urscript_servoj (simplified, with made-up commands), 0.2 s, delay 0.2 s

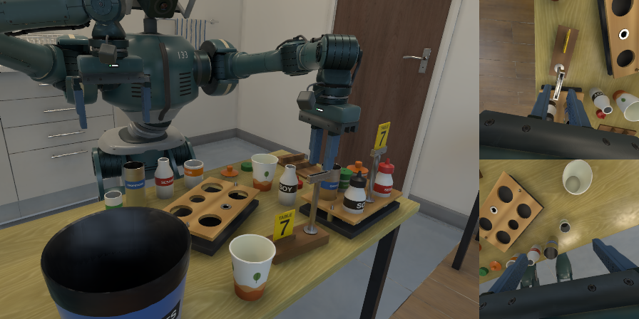R joints 120 49 -95 115 -65 98 -113, 373 -184 968, 0 0 -100, 0 -100 0, 110. L joints 102 16 -96 47 100 -96 -57, 614 157 910, 1 0 -100, -100 -3 -1, 28. Torso joints 245. Base. Camera 1054 -315 1155, -78 49 -37, 52 86 5
right: servoj([2.0921, 0.8541, -1.6572, 2.0060, -1.1301, 1.7049, -1.9743])
right: rq_move(0)
left: servoj([1.7847, 0.2776, -1.6745, 0.8241, 1.7483, -1.6704, -0.9978])
left: rq_move(191)
set_torso([0.245])
set_base([0.000, 0.000, 0.0000])

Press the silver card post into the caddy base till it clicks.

left: servoj([1.7046, 0.2902, -1.6762, 0.8592, 1.7073, -1.5967, -0.9788])
